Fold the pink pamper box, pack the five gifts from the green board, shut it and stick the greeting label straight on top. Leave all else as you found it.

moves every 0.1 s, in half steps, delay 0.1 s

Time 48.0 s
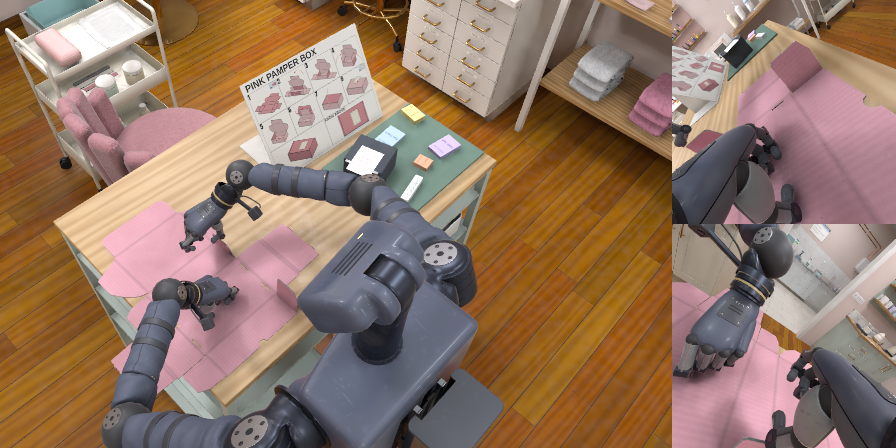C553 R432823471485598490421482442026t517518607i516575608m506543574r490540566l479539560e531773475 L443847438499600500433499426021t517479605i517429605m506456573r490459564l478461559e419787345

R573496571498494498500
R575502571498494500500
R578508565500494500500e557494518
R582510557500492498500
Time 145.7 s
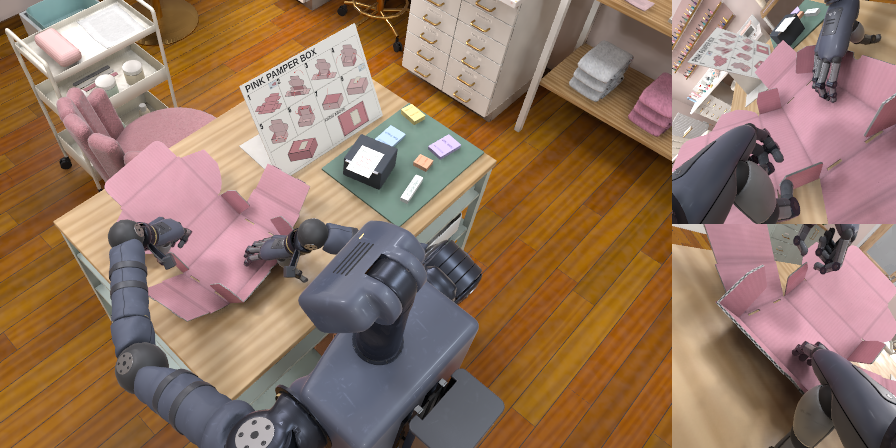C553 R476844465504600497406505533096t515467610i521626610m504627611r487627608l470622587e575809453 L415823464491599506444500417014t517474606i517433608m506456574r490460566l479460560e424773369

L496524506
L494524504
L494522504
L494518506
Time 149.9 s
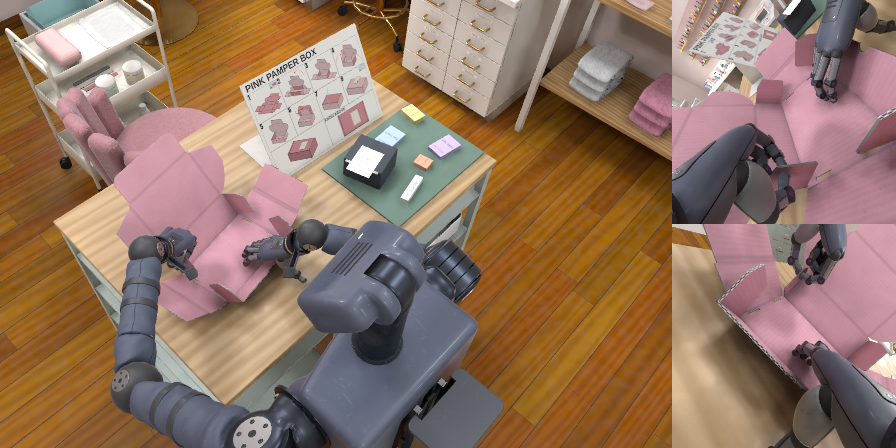C553 R475845465503600497406504533096t515467610i521626610m504630609r487627608l470622587e575809453 L421829463486599509458502409000t517463605i519449608m506455563r490459557l478459551e422778361

L532522503508470502500t502486493i503514490
Rm501485509 L526522507510470502500t503485492i503515489
Rm501484510 L522522509510470500500
L516520509508470500500
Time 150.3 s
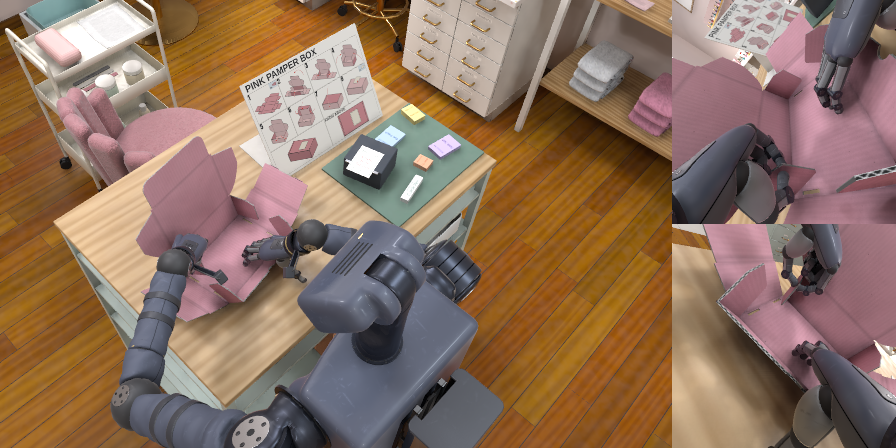C553 R475845465503600497406503533096t515467610i521626610m504630609r487627608l470622587e575809453 L428833463480597513483510402000t516462605i519449609m506455563r490457556l478458551e423786355

R508542500m501483510 L512516512506474500500
Ri500501500m501483510 L509514514506478498500
Rm501482511 L507512514504484498500
L502510510502492500500
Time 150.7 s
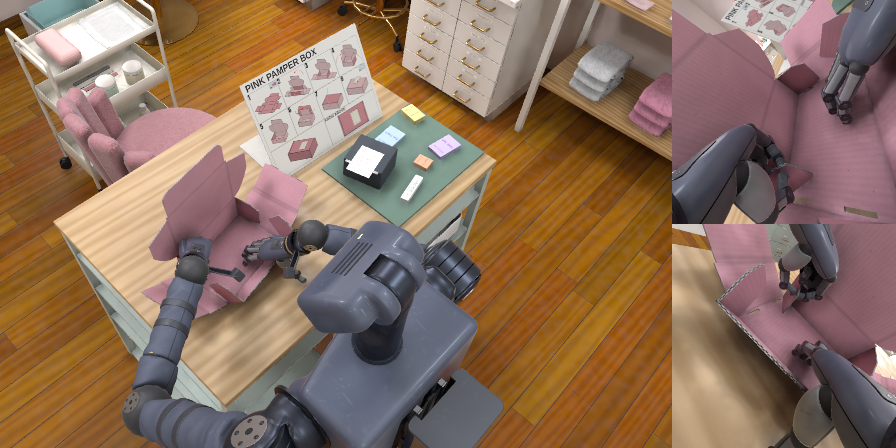C553 R475845465502600497406503533096t515467610i521626610m504630609r487627608l470622587e576809453 L429835464478597515500515401000t516462605i519449609m506455563r490457556l478458551e427791355

Rm501481511
Ri500499500 L502508508498498498500
Rm501480510 L502508508498500498500
Rm501479510
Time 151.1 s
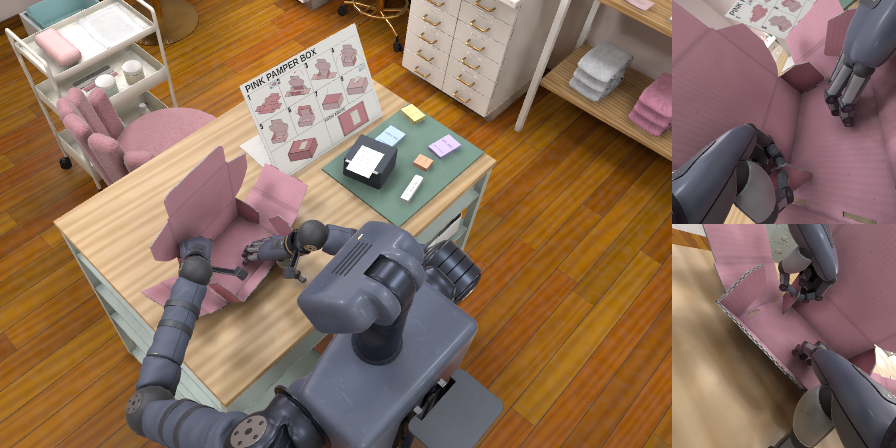C553 R475845465502600498406503533096t515467610i521626610m504629610r487627608l470622587e576809453 L430835464478596515502515401000t516462605i519449609m506455563r490457556l478458551e427791355

R508542498
L500510508t505480488i505521481
Rm501479511 L500516508t506478487i506522480
L500522506t506478486i506522479
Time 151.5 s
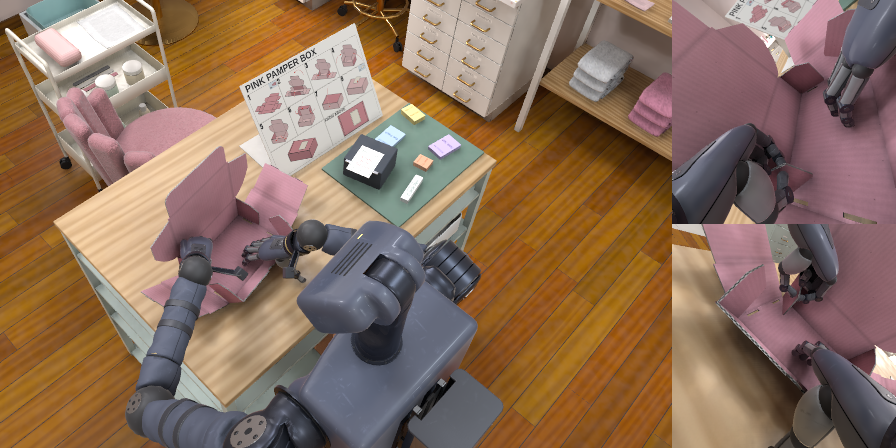C553 R475845465502600497406503533096t515467610i521626610m504629610r487627608l470622587e575809453 L430835464478596515502516401000t516462605i519449609m506455563r490457556l478458551e427791355

Rm501478511 L500524506
L500528506
Rm502476511 L500530506t506478487
Lt505477485i506522481
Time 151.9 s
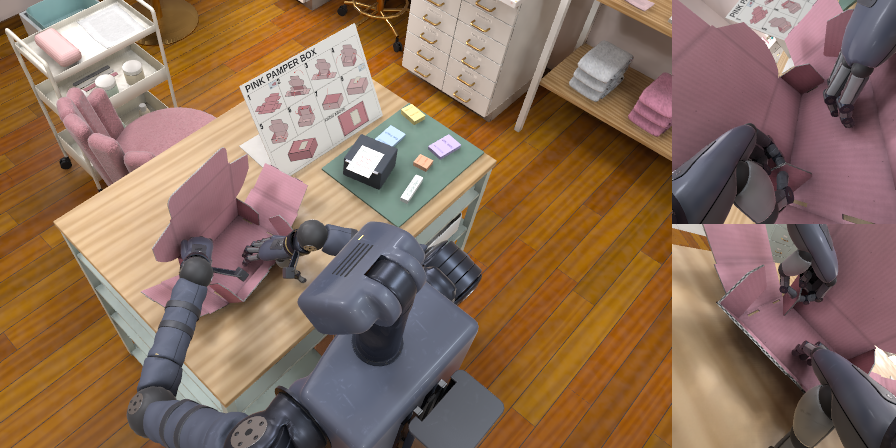C553 R475845465502600498406503533096t515467610i521626610m503629611r487627608l470622587e575809453 L430835465478596516502517401000t516462605i519448608m506455563r490457556l478458551e428792355

L500532504
Rm502475510
hold
Rt500499499i500501499r500501499l500501499
R508526500489500480500t500496496i500504497m502480508r500504496l499503496
R506496500493500486500m502480507 L498534504
R502468500496500494500m502480507
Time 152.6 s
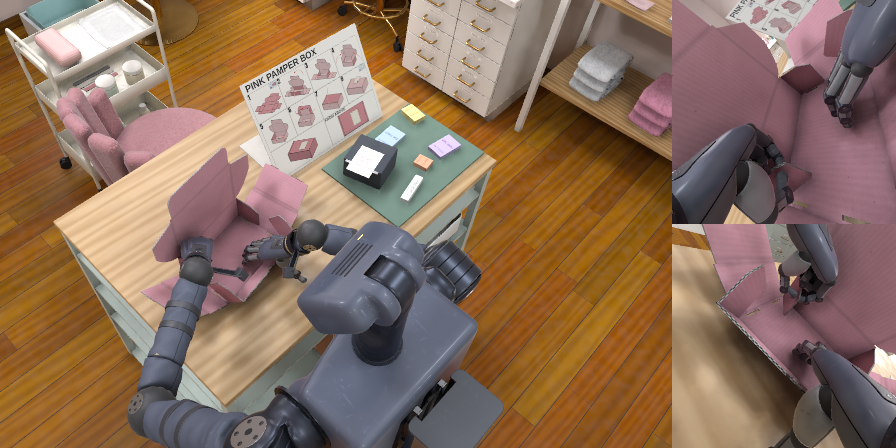C553 R475844465503600497406504533096t515465608i521628608m504627612r487629606l470623586e575809453 L430835465478596516502517401000t516462605i519448609m506455562r490457556l478458551e428792355

R498448504500500500500m501490502
R496432510504504508500m499512495
R499428516508510512500m499517493 L500532500
R503438522515514515500m499517492 L500532500
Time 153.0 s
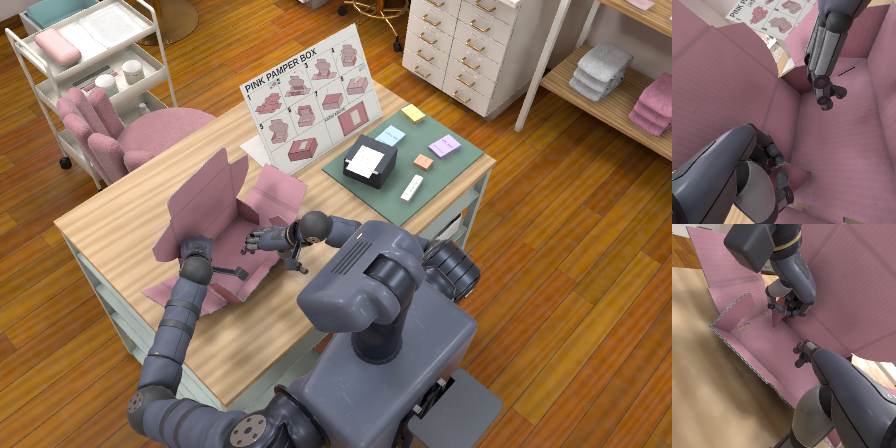C553 R476831466498600500407498536096t515463606i521629607m505617615r487631604l470623585e575807455 L430835465478596516502517401000t516462604i519448609m506455562r490457556l478458551e428792355

R505456526517518519500
R505470526517520523500
R505478526519520523500
R505480526519520521500
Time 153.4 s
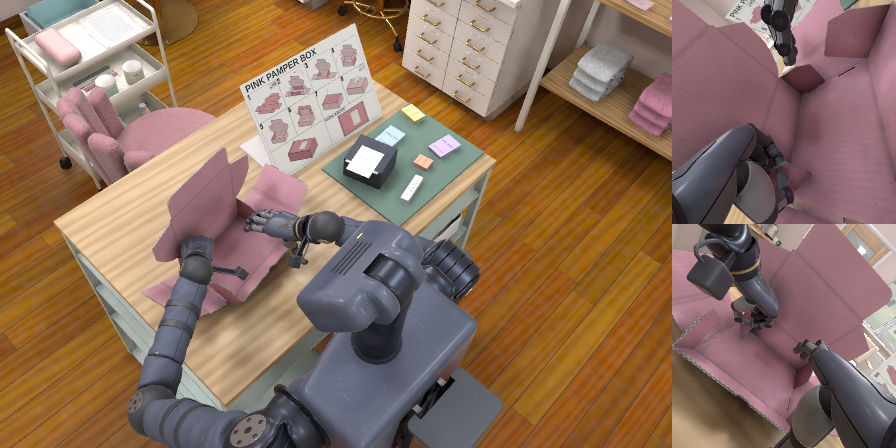C553 R476821471483597515414478547096t515463606i521629607m504630608r487631604l470624585e580808454 L430835465478596516502517401000t516462604i519448609m506455562r490457556l478458551e428792355

R505482526519520521500
R505482528519520523500
R505484528519520523500
R505486528519522523500
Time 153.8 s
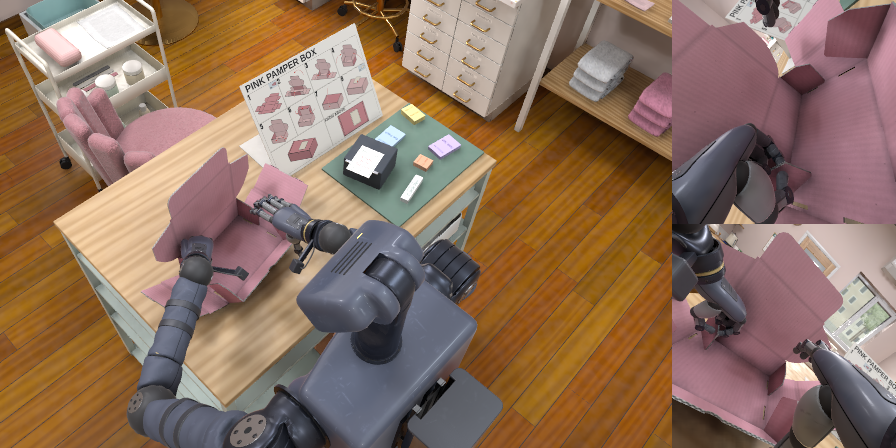C553 R478815477469589534430454555096t515463606i521629607m504630608r487631604l470624585e585813443 L430835465478596516502517401000t516462604i519448609m506455562r490457556l478458551e428792355

R505488526519522523500
R503500522517516517500
R499516516510510510500
R498518510
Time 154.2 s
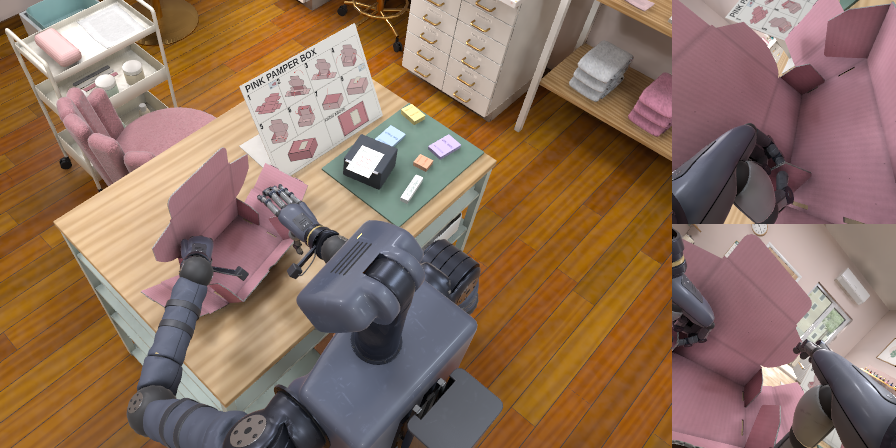C553 R479813482463580548444440557096t515463606i521629607m504630608r487631604l470624585e586817435 L430835465478596516502517401000t516462604i519448609m506455562r490457556l478458551e428792355

hold
R496504504500500500500
R496504504
Rt500501501i500499501m500500501r501499501l500499501
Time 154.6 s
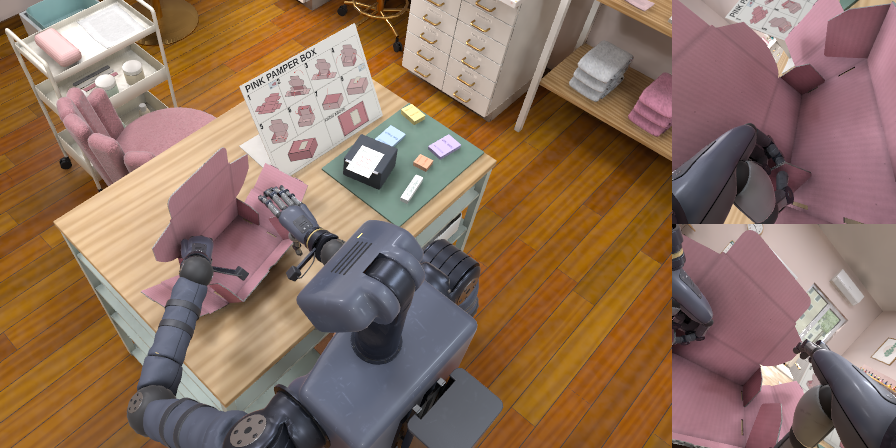C553 R479815482462579549445438557096t515463606i521629607m504630608r487631604l470624585e586818432 L430835465478596516502517401000t516462604i519448609m506455562r490457556l478458551e428792355

R496522504t500502502i500498501r501496504l501499502
R492548504t500509506i499494503m500497501
R490564504t500503502i500498502m500498501e503508474
R490568502t500509505i500495503m500496501e501508472
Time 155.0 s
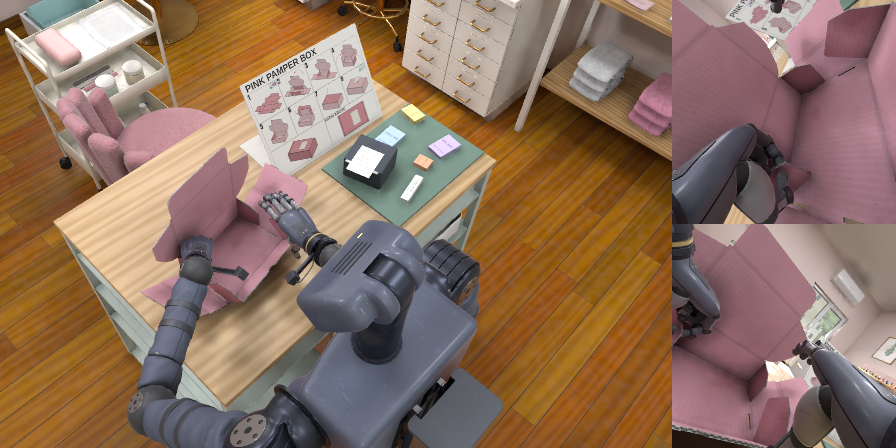C553 R478823482462579549445439557096t515469610i521625610m504628609r488627608l470622587e586819428 L430835465478596516502517401000t516462604i519448609m506455562r490457556l478458551e428792355

R486552507t500498499i500501500m500499502e491508482
R480524513t500503503i500498501m500499501e482506499
R477504517t500496498i500503499m500502500e478502513
R481498515498500498500t500503502i500498501m500499500
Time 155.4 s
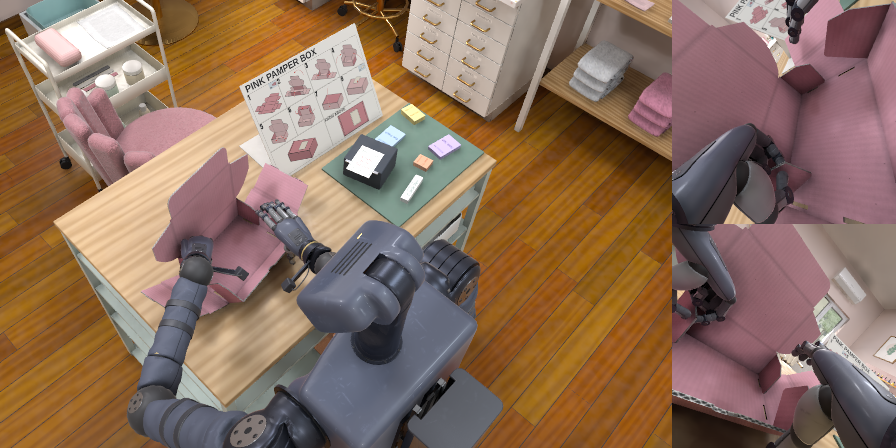C553 R474829483462579549445438557096t515471612i521625611m504627611r488627608l470622587e583820427 L430835465478596516502517401000t516462604i519448609m506455562r490457556l478458551e428792355

R483496515496500496500t500496498i500501500m500500501
R481496515494500494500
R481498515492500492500t500496498
R479498515492500492500
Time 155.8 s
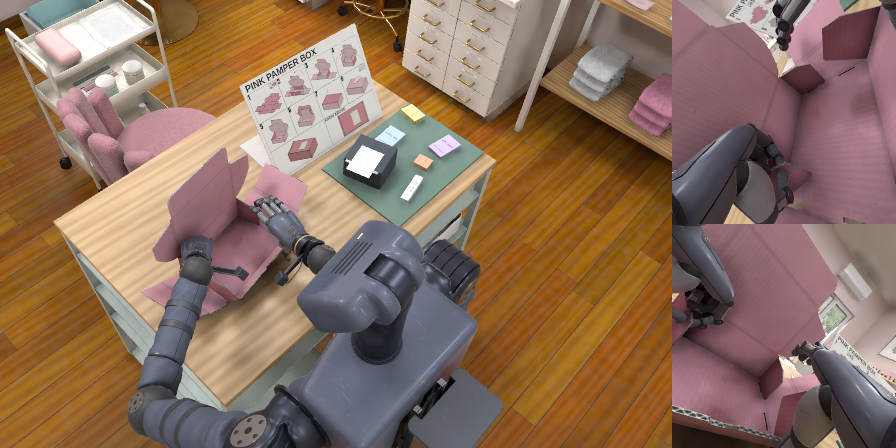C553 R471828485466582546443443559096t514466610i521626611m504627612r488627608l470622587e578819432 L430835465478596516502517401000t516462604i519448609m506455562r490457556l478458551e428792355

R479498517492500492500
R479500515492500492500
R479502515492500492500t502500500
R477504515492500492500t502501500
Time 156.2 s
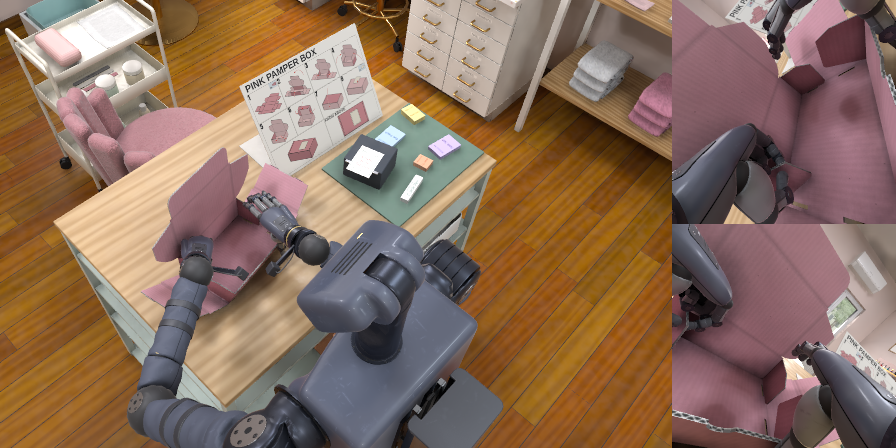C553 R467827487470586541440449562096t514466609i521626611m504627612r488627608l470622587e574819437 L430835465478596516502517401000t516462604i519448609m506455562r490457556l478458551e428792355

R477504515492502492500
R477506515492502492500
R482510513492500494500t502502501
R492516506494500496500
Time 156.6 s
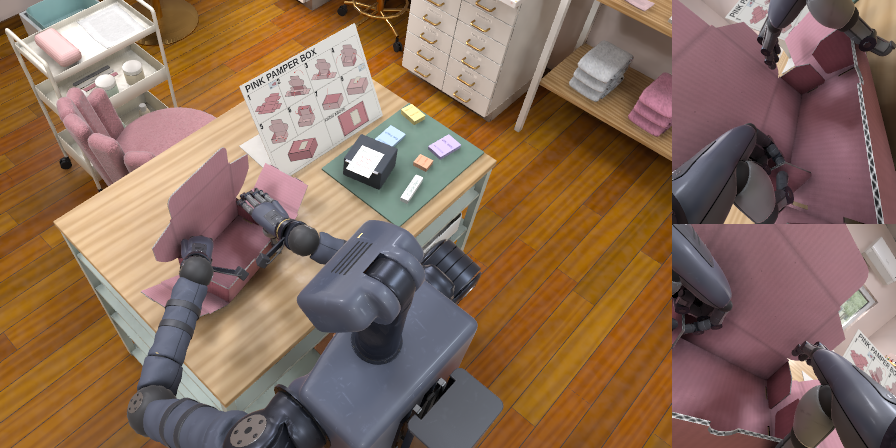C553 R463827490475590536437457565096t514466609i521626611m504627612r488627608l470622587e567817441 L430835465478596516502517401000t516462604i519448609m506455562r490457556l478458551e428792355

R500524502496500496500t503502501
R502528502494500494500
R504526504492502492500t502502502
R506526508490502488500
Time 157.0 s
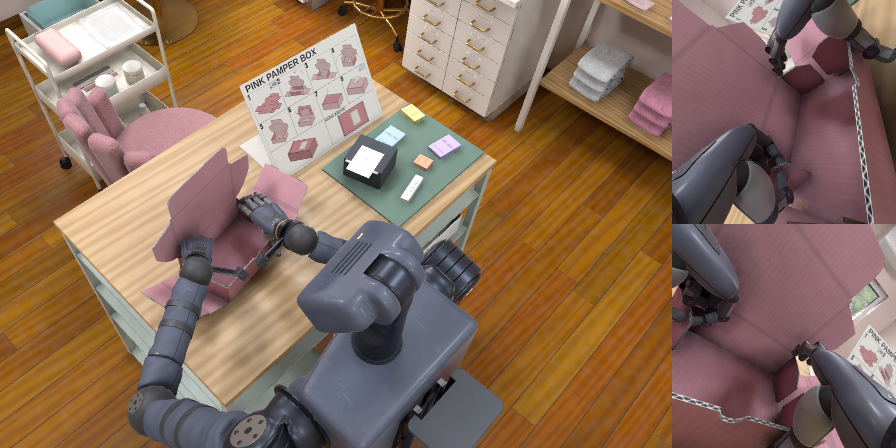C553 R464832489479593531435463567096t517467609i521626611m504627612r488627608l470622587e566817441 L430835465478596516502517401000t516462604i519448609m506455562r490457556l478458551e428792355

R504524508485500485500t500502502
R502524506479500481500t499501501
R502522504477500477500t499501500
R502522502479500475500t499501500
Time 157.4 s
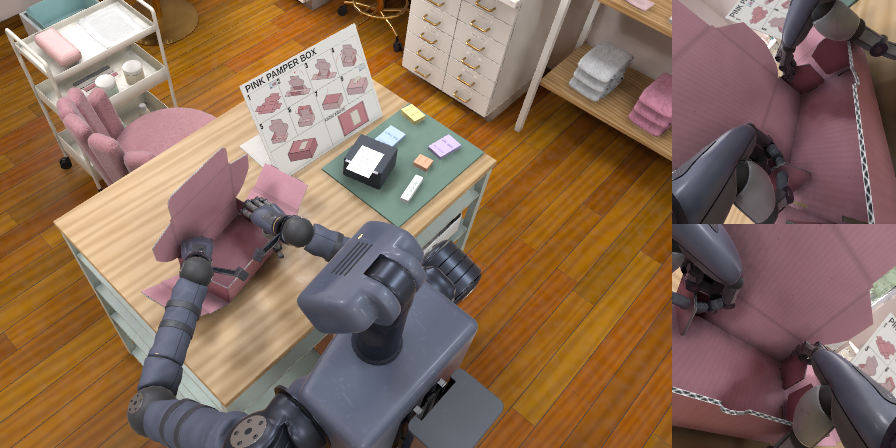C553 R466835488490597520432479570096t516468610i521626611m504627612r487629607l470622587e563816444 L430835465478596516502517401000t516462605i519448609m506455562r490457556l478458551e428792355

R502522500481500473500e469486523 L498534500
R504520500485500471500r502497502 L500534500
R504518500491498472500t499502501
R502514500495498476500r504496502
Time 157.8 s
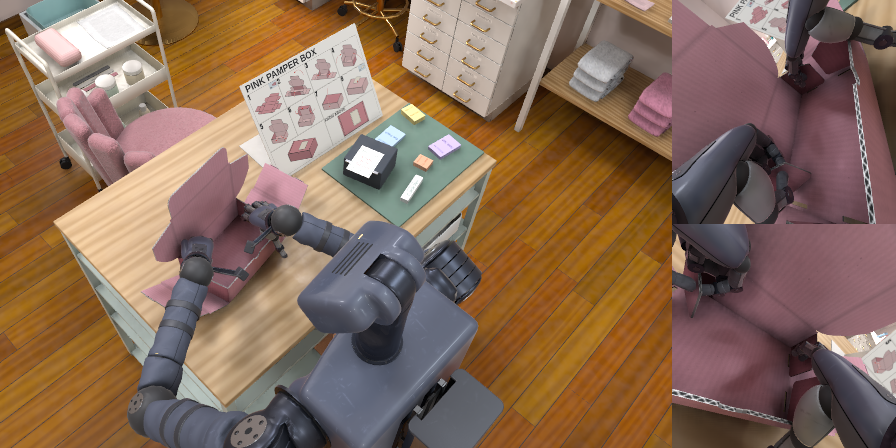C553 R468837487510599509431500573096t516467610i521626611m504627612r484629606l470622587e556813449 L430835465478596516502517401000t516462605i519448609m506455562r490457556l478458551e428792355

R500514500497498482500r505495503
R498512500501496486500
Rm499500500r506495503
Rr507495503
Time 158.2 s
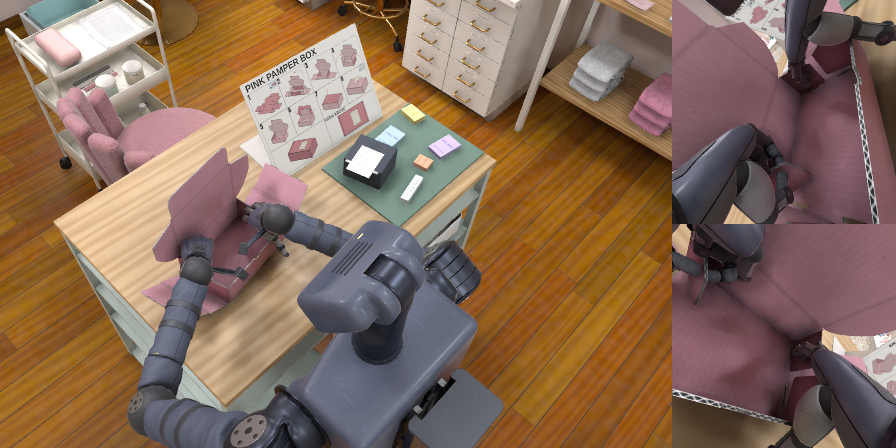C553 R469837487520597510432507573096t515468610i521626611m505627612r484629606l470622587e552811451 L430835465478596516502517401000t516462605i519448609m506455562r490457556l478458551e428792355

Rm498499500r507494504
Rt500501501r508494504
Rt499500500i500501499m497500499r508495503l500501499
R496500498502498504500t500496496i500504496m497504496r509498500l499503496
R498482500511498516500t500495496r509499500
R498466500517498525500t501496496m497505495r509500499
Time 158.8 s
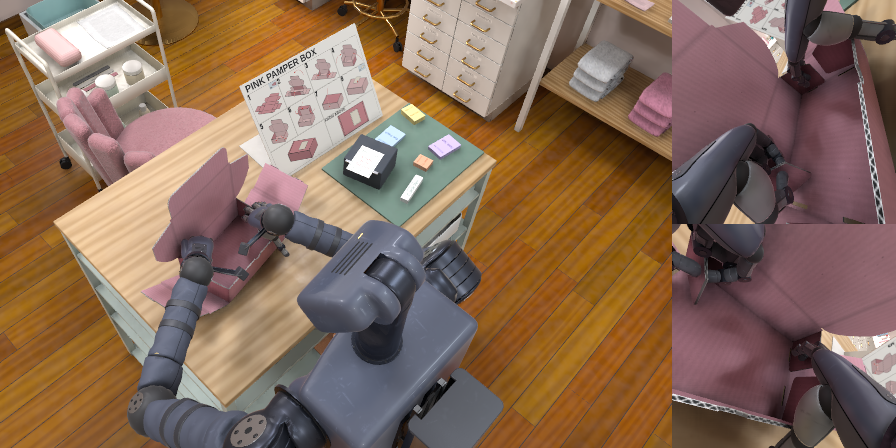C553 R469837487517598512432503573096t514465607i521628608m505627610r486627607l470624585e555812450 L430835465478596516502517401000t516462604i519448609m506455562r490457556l478458551e428792355

R498460502519500527500t501498498m496504496r507501498
R500462502519500527500t499499499r505502497 L500532498
R508466500519498527500t500499499m499500500r500503498
R516464495519496527500t500500501m500499502r498503499
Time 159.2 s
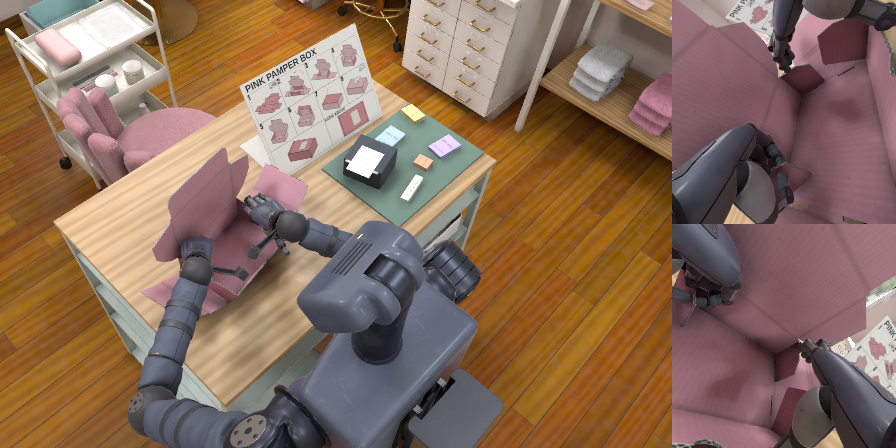C553 R469829487499597524433482572096t515463605i521630607m503632605r492628606l470623586e561814448 L430835465478596516502517401000t516462605i519448609m506455562r490457556l478458551e428792355

R522458491519496527500t501501500r497502499
R526454489521496527500m500498502r497501499
R528456487521496525500t500501500r497500500e563498484
R528466487519498525500
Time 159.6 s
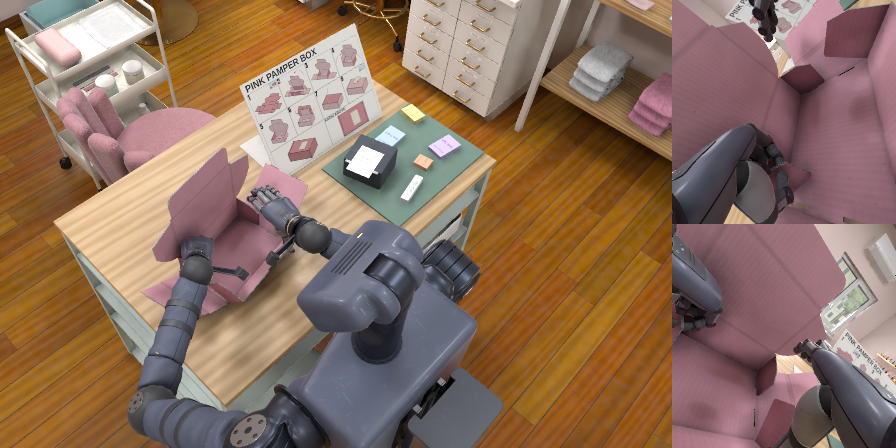C553 R474817485476588540438454564096t515463605i521630607m504631608r489631604l470623585e578815443 L430835465478596516502517401000t516462605i519448609m506455562r490457556l478458551e428792355

R526480491517498523500
R516500495513498516500
R504520500506498506500
R498524504
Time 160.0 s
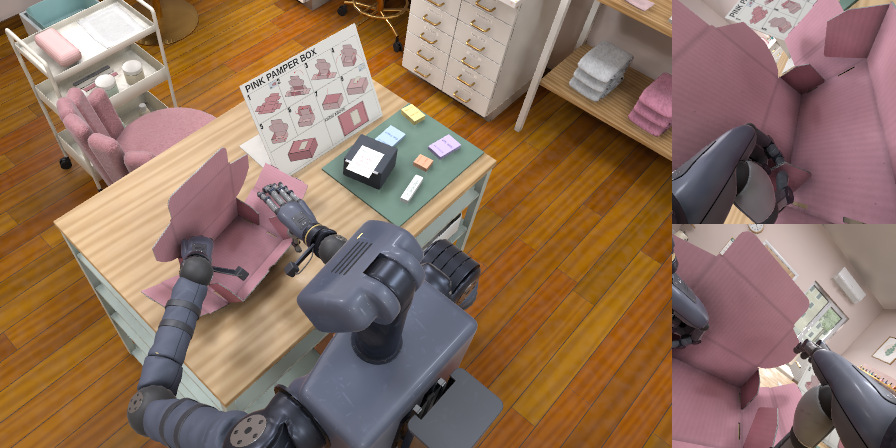C553 R478812482463579549445439557096t515464606i521630607m504630608r487631605l470623585e586815438 L430835465478596516502517401000t516462605i519448609m506455562r490457556l478458551e428792355

hold
hold
hold
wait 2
R494504508
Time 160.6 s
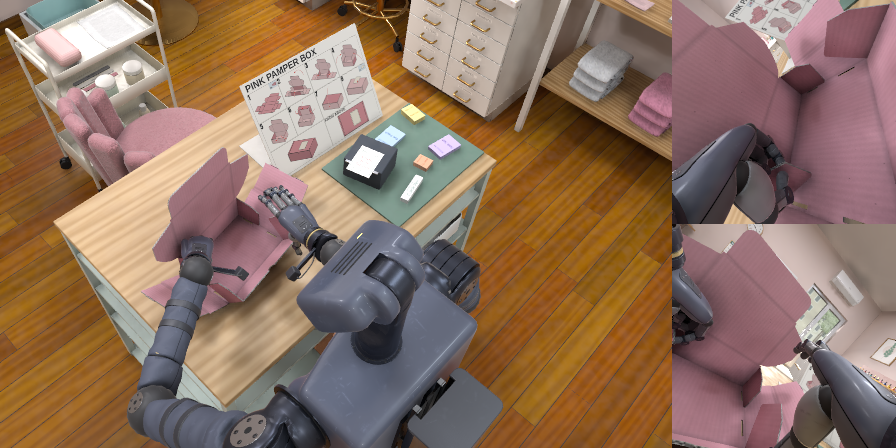C553 R478815482462578549445438556096t515464606i521630607m504630608r487631605l470623585e587815436 L430835465478596516502517401000t516462605i519448609m506455562r490457556l478458551e428792355

R494506508
hold
R498504506
hold
hold
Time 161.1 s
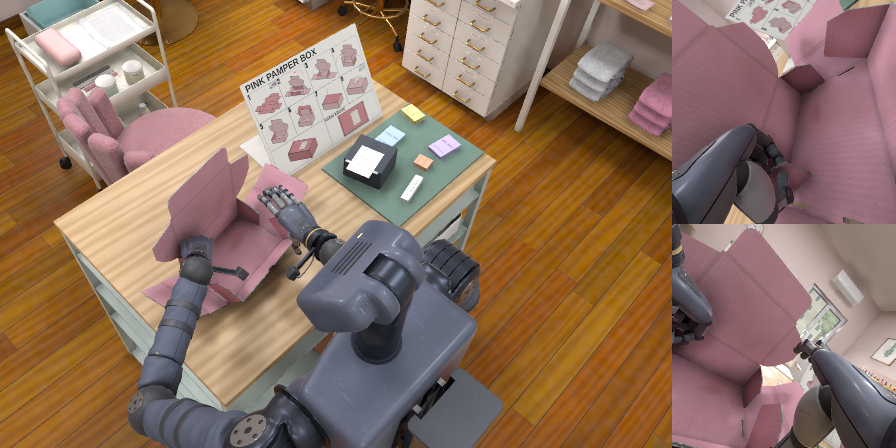C553 R478815483462579549445438556096t515464606i521630607m504630608r487631605l470623585e587816437 L430835465478596516502517401000t516462605i519448609m506455562r490457556l478458551e428792355

R494530504t500502502i500499501r500497503l500499501
R492558504t500509507i500495504m500497502
R492570502t500502502i500499501m500499501
R490564504t500509506i500495503m500496502e497510474
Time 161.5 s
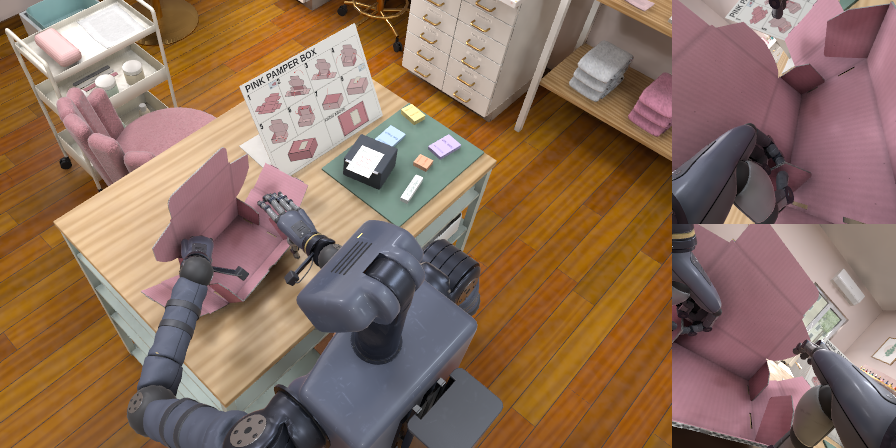C553 R477825483463579549445438556096t515469610i521627609m504629609r487628607l471621589e587817432 L430835465478596516502517401000t516462605i519448609m506455562r490457556l478458551e428792355

R484540509t500498500i500499501m500498503e490506492
R479514515t500503502i500497502m500499501e480504507
R479500517498500500500t500496498i500501500m500500501e479502515
R481496515496500498500e481498517
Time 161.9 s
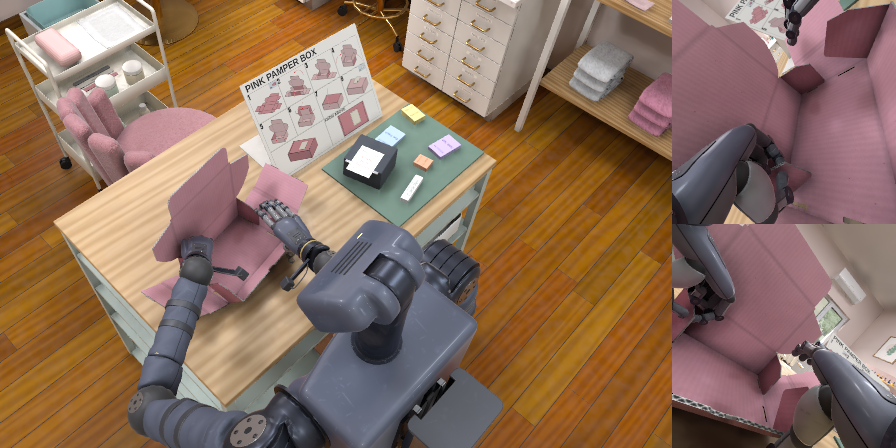C553 R474829485462579549445438557096t515470611i521625611m504627611r487628608l471620589e584818432 L430835465478596516502517401000t516462605i519448609m506455562r490457556l478458551e428792355

R482498513494500494500e479496521
R481498515492500492500t500499499e477496525
R481498515492502492500t501499499e475496527
R479498515492500492500t501500500e473496525
